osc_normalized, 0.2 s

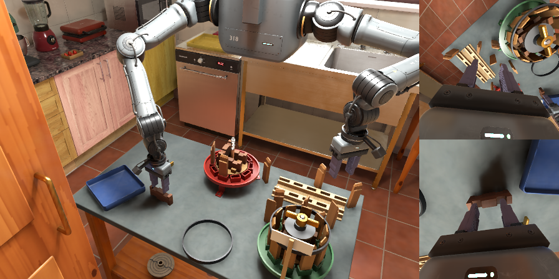R 469 -188 872, 0 0 -100, -12 -99 0, 48. L 330 420 1101, 0 0 -100, 71 -71 0, 48. Base. Camera 1162 419 1731, -71 -40 -58, -49 87 0

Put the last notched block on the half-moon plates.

[0.001, -0.001, -0.084, 0.000, 0.000, 0.000, -0.02, 0.000, 0.000, 0.000, 0.000, 0.000, 0.000, -0.02, 0.000, 0.000, 0.000]
